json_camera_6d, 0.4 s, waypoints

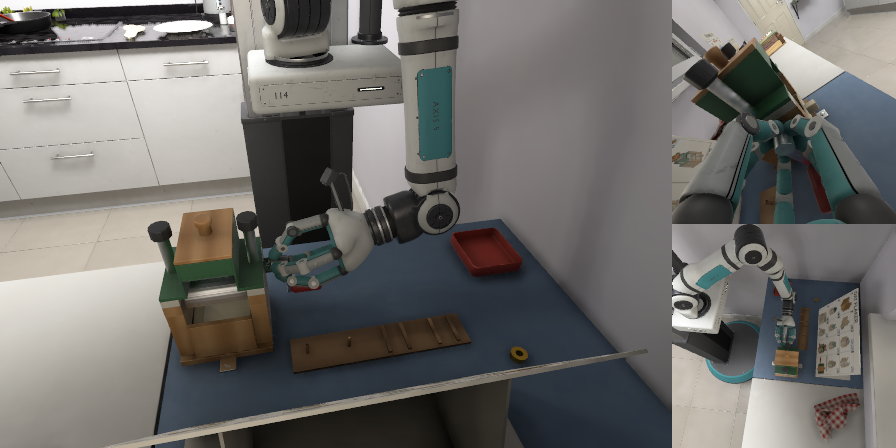R -88 58 637, -94 33 3, 28 74 61, 17, tips 0 -14 144, 12 -5 145, 11 12 146, -11 16 147, -17 -4 146. Base. Camera 534, -1 -80 -60
{"arm": {"position": [-0.088, 0.058, 0.637], "rotation": [-0.182, -0.584, 0.791, 0.282, 0.740, 0.611], "gripper": 0.017, "thumb": [0.000, -0.014, 0.144], "index": [0.012, -0.005, 0.145], "middle": [0.011, 0.012, 0.146], "ring": [-0.011, 0.016, 0.147], "little": [-0.017, -0.004, 0.146]}, "base": [0.000, 0.000, 0.000]}

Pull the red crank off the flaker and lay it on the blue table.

{"arm": {"position": [-0.062, 0.055, 0.641], "rotation": [-0.183, -0.584, 0.791, 0.285, 0.738, 0.611], "gripper": 0.021, "thumb": [0.000, 0.009, 0.128], "index": [-0.020, 0.008, 0.116], "middle": [-0.014, -0.018, 0.114], "ring": [0.011, -0.017, 0.115], "little": [0.020, 0.004, 0.116]}, "base": [0.000, 0.000, 0.000]}
